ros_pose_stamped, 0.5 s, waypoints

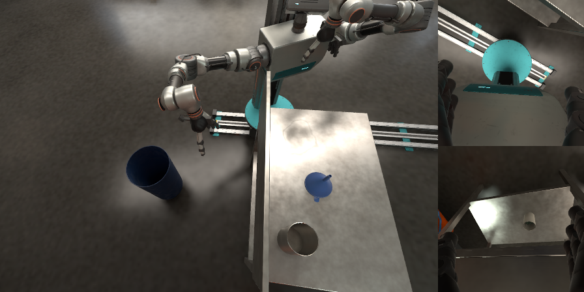R 468 -629 603, 25 13 -96, -82 55 -14, 126, tips 0 -75 145, 23 74 147, 0 74 147, -23 74 147. L 270 -14 699, 0 0 -100, 0 -100 0, 126, tips 0 76 145, 23 -74 147, 0 -74 147, -23 -74 147. Base. Camera 905 -669 1368, -45 9 -89, 31 95 -6
right_pose: {position: {x: 0.4679, y: -0.6290, z: 0.6035}, orientation: {x: -0.474, y: 0.869, z: -0.002, w: 0.144}}
right_gripper: {position: 0.1261}
right_thumb: {thumb_x: 0.0000, thumb_y: -0.0753, thumb_z: 0.1451}
right_index: {index_x: 0.0230, index_y: 0.0737, index_z: 0.1467}
right_middle: {middle_x: 0.0000, middle_y: 0.0736, middle_z: 0.1467}
right_ring: {ring_x: -0.0230, ring_y: 0.0736, ring_z: 0.1467}
left_pose: {position: {x: 0.2700, y: -0.0144, z: 0.6995}, orientation: {x: -1.000, y: 0.000, z: 0.000, w: 0.000}}
left_gripper: {position: 0.1261}
left_thumb: {thumb_x: 0.0000, thumb_y: 0.0758, thumb_z: 0.1449}
left_index: {index_x: 0.0230, index_y: -0.0741, index_z: 0.1465}
left_middle: {middle_x: 0.0000, middle_y: -0.0741, middle_z: 0.1465}
left_ring: {ring_x: -0.0230, ring_y: -0.0741, ring_z: 0.1465}
base: {forward: 0.0000, left: 0.0000, turn_left: 0.000}

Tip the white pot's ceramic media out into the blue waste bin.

right_pose: {position: {x: 0.4682, y: -0.6281, z: 0.6039}, orientation: {x: -0.474, y: 0.869, z: -0.003, w: 0.144}}
right_index: {index_x: 0.0230, index_y: 0.0736, index_z: 0.1467}
left_pose: {position: {x: 0.2703, y: -0.0133, z: 0.6993}, orientation: {x: -1.000, y: 0.000, z: 0.000, w: 0.000}}
base: {forward: -0.0066, left: -0.0137, turn_left: 0.020}
